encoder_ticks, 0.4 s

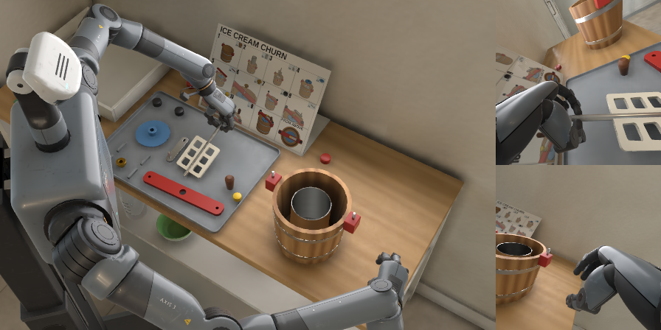R joints 42 41 -26 54 110 -58 -54, 694 -236 242, 4 49 -87, 68 62 38, 39, tips 17 19 124, 26 75 125, 6 75 124, -13 40 67. L joints 23 79 -62 81 131 -29 -58, 445 456 71, -13 -9 -99, -85 52 7, 0, tips 17 -34 107, 25 -55 108, 6 -44 66, -13 -41 58. Torso joints 844. Base. Camera 260 -834 1572, 13 59 -79, 97 -23 -2
2527,2517,1755,2667,3296,1382,1436,39,17,19,124,26,75,125,6,75,124,-13,40,67,2314,2943,1337,2964,3540,1721,1383,0,17,-34,107,25,-55,108,6,-44,66,-13,-41,58,844,0,0,2048

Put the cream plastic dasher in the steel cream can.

2527,2517,1755,2667,3296,1383,1437,39,17,19,124,26,75,125,6,75,124,-13,40,67,2373,3111,1238,3256,3434,1906,1415,0,19,-42,103,24,-46,103,6,-45,63,-13,-42,56,844,0,0,2048
